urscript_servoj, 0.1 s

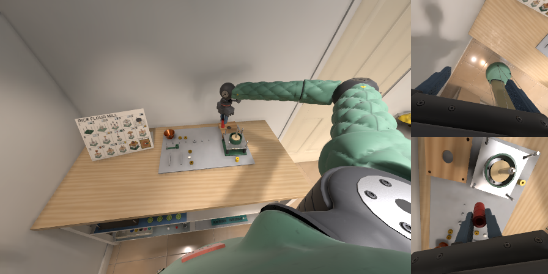R joints 84 68 -97 105 -96 78 -61, 721 -458 249, 0 1 -100, -99 -15 0, 23. L joints -2 112 14 112 115 -92 25, 589 556 633, 0 0 -100, 0 -100 0, 110. Torso joints 908. Base. Head -26 45. Camera 135 -35 810, 63 -31 -71, -44 -90 0
servoj([1.4606, 1.1906, -1.6939, 1.8399, -1.6739, 1.3527, -1.0599]) # right
rq_move(201) # right
servoj([-0.0285, 1.9625, 0.2412, 1.9521, 2.0092, -1.6023, 0.4430]) # left
rq_move(0) # left
set_torso([0.908])
set_base([0.000, 0.000, 0.0000])
set_head([-0.4565, 0.7788])

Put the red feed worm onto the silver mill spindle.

servoj([1.4761, 1.2797, -1.6755, 1.8900, -1.6588, 1.3851, -1.0986]) # right
rq_move(254) # right
servoj([-0.0302, 1.9635, 0.2416, 1.9518, 2.0092, -1.6015, 0.4430]) # left
set_base([0.000, 0.000, -0.0005])
